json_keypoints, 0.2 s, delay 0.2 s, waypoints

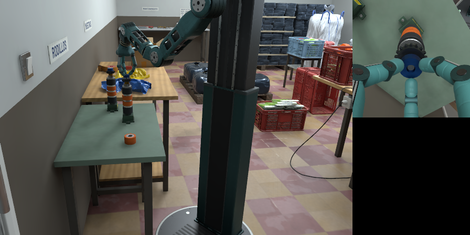R 42 -566 283, 0 0 -100, 33 94 0, 25, tips 0 -20 152, 18 11 153, -18 10 153. Base. Camera 1015 725 636, -68 -64 -36, -69 73 2
{"arm": {"points": [42.1, -565.7, 402.7, 34.4, -587.1, 282.8, 49.1, -544.9, 282.7], "thumb": [0.0, -20.3, 152.2], "index": [18.2, 10.5, 153.0], "middle": [-17.8, 10.3, 152.7]}, "base": [0.0, 0.0, 0.000]}

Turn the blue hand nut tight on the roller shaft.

{"arm": {"points": [42.7, -566.0, 395.7, 22.1, -576.2, 275.8, 62.6, -556.2, 275.6], "thumb": [0.0, -20.5, 152.4], "index": [17.9, 10.5, 153.0], "middle": [-17.7, 10.2, 152.9]}}
